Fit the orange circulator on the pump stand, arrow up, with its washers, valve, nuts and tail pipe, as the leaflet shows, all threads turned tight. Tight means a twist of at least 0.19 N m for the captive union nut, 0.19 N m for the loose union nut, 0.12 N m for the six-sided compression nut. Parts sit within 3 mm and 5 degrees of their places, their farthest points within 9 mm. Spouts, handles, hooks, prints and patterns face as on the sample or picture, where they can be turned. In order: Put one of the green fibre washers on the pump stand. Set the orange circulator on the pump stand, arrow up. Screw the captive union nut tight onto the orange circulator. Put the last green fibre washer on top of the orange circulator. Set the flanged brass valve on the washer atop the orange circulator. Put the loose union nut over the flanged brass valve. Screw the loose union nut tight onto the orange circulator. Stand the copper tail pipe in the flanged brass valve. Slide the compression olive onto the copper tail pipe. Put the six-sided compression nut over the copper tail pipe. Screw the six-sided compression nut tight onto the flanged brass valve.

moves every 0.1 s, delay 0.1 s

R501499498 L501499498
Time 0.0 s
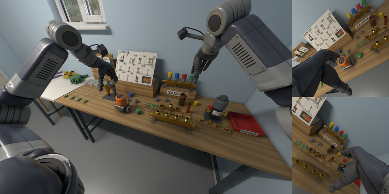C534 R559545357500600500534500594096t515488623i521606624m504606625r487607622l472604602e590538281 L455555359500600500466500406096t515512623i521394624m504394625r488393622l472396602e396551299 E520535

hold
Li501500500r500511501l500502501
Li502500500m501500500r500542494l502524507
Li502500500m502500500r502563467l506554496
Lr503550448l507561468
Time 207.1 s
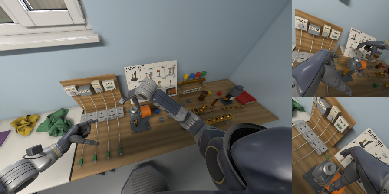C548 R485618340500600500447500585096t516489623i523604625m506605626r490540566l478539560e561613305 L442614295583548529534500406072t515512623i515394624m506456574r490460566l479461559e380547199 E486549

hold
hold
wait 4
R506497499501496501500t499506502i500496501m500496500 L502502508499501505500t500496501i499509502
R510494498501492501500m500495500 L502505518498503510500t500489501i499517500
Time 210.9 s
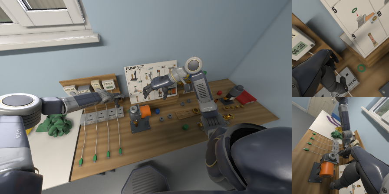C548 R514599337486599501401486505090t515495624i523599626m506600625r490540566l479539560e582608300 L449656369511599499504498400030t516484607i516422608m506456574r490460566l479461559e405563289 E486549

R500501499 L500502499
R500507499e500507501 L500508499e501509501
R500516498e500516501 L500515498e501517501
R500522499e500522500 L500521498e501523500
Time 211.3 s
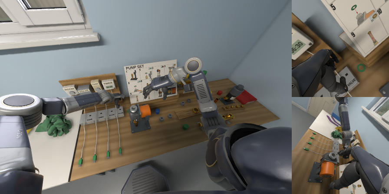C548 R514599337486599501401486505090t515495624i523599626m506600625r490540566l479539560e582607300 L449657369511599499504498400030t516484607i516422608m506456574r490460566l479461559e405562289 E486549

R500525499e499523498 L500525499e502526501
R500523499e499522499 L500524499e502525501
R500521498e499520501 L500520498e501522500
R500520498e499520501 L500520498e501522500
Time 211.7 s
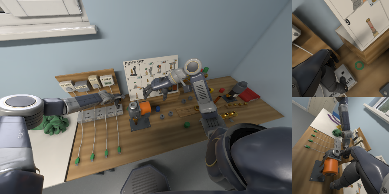C548 R514601337486599501401486505090t515495624i523599626m506600625r490540566l479539560e582608299 L449658369511599499504498400030t516484607i516422608m506456574r490460566l479461559e405563289 E486549

R500518498e500518502 L500517498e501520500
R500511499e500513506 L500511499e500514500
hold
hold
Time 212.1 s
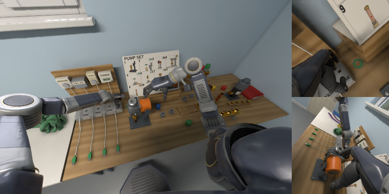C548 R514599337486599501401486505090t515495624i523599626m506600625r490540566l479539560e582608300 L449656369511599499504498400030t516484607i516422608m506456574r490460566l479461559e405563289 E486549

L500499498
hold
hold
L507506502
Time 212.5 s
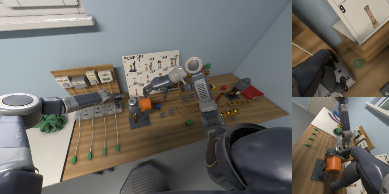C548 R514599337486599501401486505090t515495624i523599626m506600625r490540566l479539560e582608300 L449656369511599499504498400030t516484607i516422608m506456574r490460566l479461559e405563289 E486549

L514512506
L517514508
L516514508
L516515506
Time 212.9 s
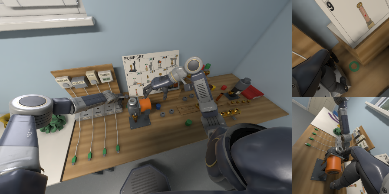C548 R514599337486599501401486505090t515495624i523599626m506600625r490540566l479539560e582608300 L455661372511599498503498400030t516484607i516422608m506456574r490460566l479461559e409567292 E486549

L514516505
L512517503e518514506
L509516501e516512505
L506512500
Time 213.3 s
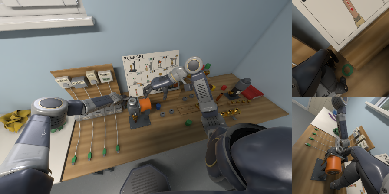C548 R514599337486599501401486505090t515495624i523599626m506600625r490540566l479539560e582608300 L461669375511599498503498400030t516484607i516422608m506456574r490460566l479461559e417574295 E486549

L504509500
L503507499
L502506499
L501504499
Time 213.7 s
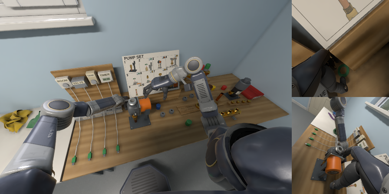C548 R514599337486599501401486505090t515495624i523599626m506600625r490540566l479539560e582608300 L462673375511599499504498400030t516484607i516422608m506456574r490460566l479461559e420577295 E486549

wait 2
L499499498
hold
L499500498500500502500l501501500
L500501498499500504500
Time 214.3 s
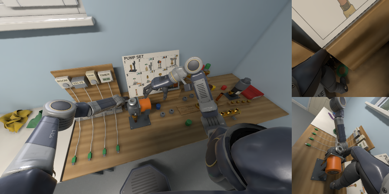C548 R514599337486599501401486505090t515495624i523599626m506600625r490540566l479539560e582608300 L463674376511599499503498400030t516484607i516422608m506456574r490460566l479461559e421578295 E486549

L500502498
L500504498
L500505498
L500504498
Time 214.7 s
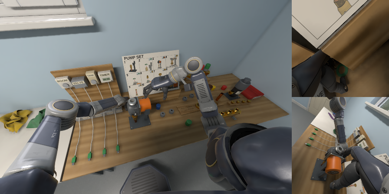C548 R514599337486599501401486505090t515495624i523599626m506600625r490540566l479539560e582608300 L462675375507600498504497400030t516484607i516422608m506456574r490460566l479462559e423579296 E486549

L499503498l499499500
L499502498
L499501499
Ll500500501
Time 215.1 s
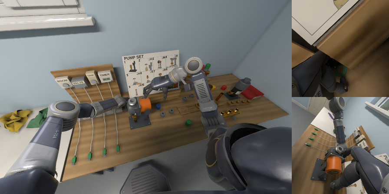C548 R514599337486599501401486505090t515495624i523599626m506600625r490540566l479539560e582608300 L462677376507600498503497400030t516484607i516422608m506456574r490460566l479461559e424580296 E486549

Li500499500
hold
hold
L499500498501499500500
L500500497i500498501
